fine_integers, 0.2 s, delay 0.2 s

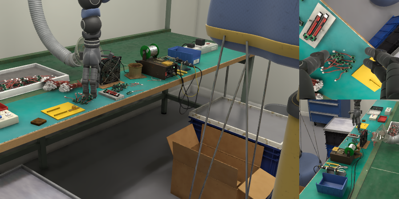R 727 96 64, 0 -1 -100, -64 76 -1, 83, tips 0 -59 177, 15 46 178, -15 46 178. Camera -361 928 574, 63 -68 -37, -72 -69 4
72688,9632,6431,10743,-29443,138,8300,0,-5911,17673,1517,4634,17814,-1517,4644,17801

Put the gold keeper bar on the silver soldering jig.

72384,13850,6488,14910,-27571,141,4953,0,-4203,17673,1517,2763,17822,-1517,2773,17808
